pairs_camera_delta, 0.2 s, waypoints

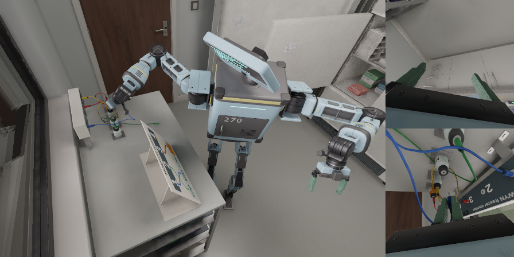R -482 -130 1266, -61 25 75, -53 58 -62, 10. L 572 265 932, -9 92 37, 99 10 -2, 110. Base. Camera 1031, 5 -69 -73

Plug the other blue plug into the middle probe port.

R: position x=-2 y=+23 z=+28 rotation rx=+0.8 ry=+0.0 rz=-0.1 grip=-10 | L: position x=+0 y=+1 z=+0 rotation rx=+0.1 ry=+0.0 rz=+0.0
